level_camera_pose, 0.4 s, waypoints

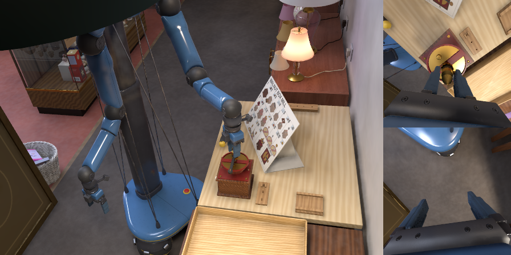R -604 1409 1242, 0 100 0, 85 0 -53, 94. L 68 1099 1224, 1 100 0, 42 -1 -91, 34. Base. Camera 2111, -6 61 79, 99 10 0
R349852560500600500585500447094 L517775556501600500542499409034 B500500500

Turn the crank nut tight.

L517775556501600500597499476034
